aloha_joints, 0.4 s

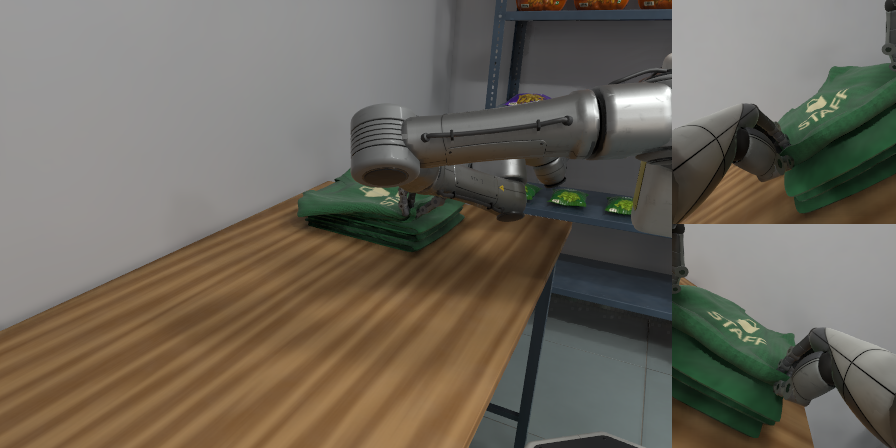R joints 54 59 -89 140 -10 -90 103, 547 -158 88, 46 1 -89, 89 1 46, 5, tips 17 42 134, 25 63 136, 6 64 136, -11 59 131. L joints 76 43 -107 137 1 -103 122, 546 62 89, 46 0 -89, -89 -1 -46, 5, tips 18 -44 133, 25 -64 136, 6 -66 136, -11 -60 132. Torso joints 655. Base. Camera 69 1051 475, 54 -76 -36, -82 -57 0
[1.326, 0.744, -1.861, 2.386, 0.025, -1.789, 2.121, 0.05, 0.018, -0.044, 0.133, 0.025, -0.064, 0.136, 0.006, -0.066, 0.136, -0.011, -0.060, 0.132, 0.943, 1.028, -1.548, 2.443, -0.182, -1.574, 1.800, 0.05, 0.017, 0.042, 0.134, 0.025, 0.063, 0.136, 0.006, 0.064, 0.136, -0.011, 0.059, 0.131, 0.655, 0.000, 0.000, 0.000]

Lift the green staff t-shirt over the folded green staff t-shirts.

[1.326, 0.751, -1.841, 2.401, 0.070, -1.779, 2.114, 0.14, 0.015, -0.035, 0.134, 0.025, -0.065, 0.135, 0.007, -0.065, 0.136, -0.011, -0.067, 0.132, 0.952, 1.033, -1.534, 2.462, -0.117, -1.575, 1.790, 0.15, 0.015, 0.034, 0.135, 0.025, 0.065, 0.135, 0.007, 0.065, 0.135, -0.011, 0.065, 0.131, 0.655, 0.000, 0.000, -0.001]
